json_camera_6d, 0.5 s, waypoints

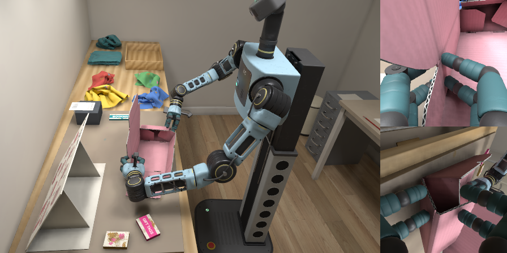R -96 27 1368, -17 91 -38, 23 -34 -91, 35, tips 18 -26 110, 19 26 110, -19 26 110, -19 -26 110. L -242 141 1192, -26 -34 90, 95 7 30, 0, tips 19 3 124, 19 -9 129, -19 -5 128, -19 7 127. Base. Camera 1669, 8 -82 -57
{"right": {"position": [-0.096, 0.027, 1.368], "rotation": [0.958, 0.244, 0.153, 0.232, -0.335, -0.913], "gripper": 0.035, "thumb": [0.018, -0.026, 0.110], "index": [0.019, 0.026, 0.110], "middle": [-0.019, 0.026, 0.110], "ring": [-0.019, -0.026, 0.110]}, "left": {"position": [-0.242, 0.141, 1.192], "rotation": [0.169, -0.936, -0.309, 0.952, 0.073, 0.297], "gripper": 0.000, "thumb": [0.019, 0.003, 0.124], "index": [0.019, -0.009, 0.129], "middle": [-0.019, -0.005, 0.128], "ring": [-0.019, 0.007, 0.127]}, "base": [0.000, 0.000, 0.000]}

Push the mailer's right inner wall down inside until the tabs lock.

{"right": {"position": [-0.094, 0.041, 1.346], "rotation": [0.942, 0.284, 0.178, 0.178, 0.027, -0.984], "gripper": 0.035, "thumb": [0.019, -0.026, 0.110], "index": [0.019, 0.026, 0.110], "middle": [-0.019, 0.026, 0.110], "ring": [-0.019, -0.025, 0.110]}, "left": {"position": [-0.243, 0.149, 1.197], "rotation": [0.162, -0.938, -0.307, 0.955, 0.071, 0.287], "gripper": 0.000, "thumb": [0.018, -0.009, 0.117], "index": [0.019, 0.023, 0.105], "middle": [-0.019, 0.024, 0.106], "ring": [-0.019, -0.023, 0.105]}, "base": [0.000, 0.000, 0.000]}
